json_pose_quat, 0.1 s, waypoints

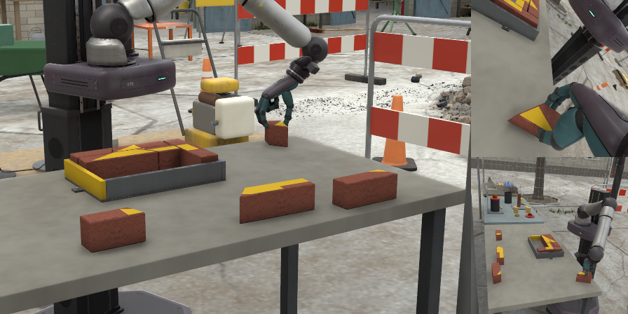R 357 349 863, 0 0 -100, -69 -72 1, 42, tips 15 19 124, 24 75 125, 7 76 125, -10 40 59, -21 40 53. Base. Camera 1632 -1463 1340, -60 76 -25, 79 62 0
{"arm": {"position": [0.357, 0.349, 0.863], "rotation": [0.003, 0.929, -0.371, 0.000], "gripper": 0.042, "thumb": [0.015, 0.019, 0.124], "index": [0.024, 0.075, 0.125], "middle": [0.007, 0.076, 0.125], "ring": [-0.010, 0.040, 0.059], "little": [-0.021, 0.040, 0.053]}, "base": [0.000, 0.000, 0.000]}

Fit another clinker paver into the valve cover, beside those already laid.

{"arm": {"position": [0.355, 0.335, 0.901], "rotation": [-0.002, 0.929, -0.371, -0.002], "gripper": 0.027, "thumb": [0.018, 0.053, 0.113], "index": [0.022, 0.057, 0.121], "middle": [0.005, 0.058, 0.120], "ring": [-0.010, 0.040, 0.058], "little": [-0.021, 0.040, 0.052]}, "base": [-0.001, 0.000, 0.000]}
